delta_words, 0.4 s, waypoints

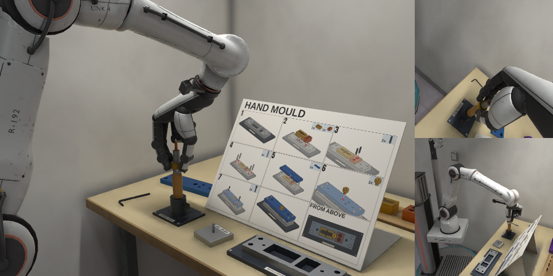R -83 328 978, 0 100 -1, -78 0 62, 19, tips 21 44 176, 34 83 177, 9 86 178, -14 57 92, -30 56 83. Base. Camera 466, -1 26 96, 100 2 0

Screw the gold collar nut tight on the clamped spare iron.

R up 1 tipaway 1 cw 40 close 16t501514496i498492498m499493497r500500493l501501495 B500500500
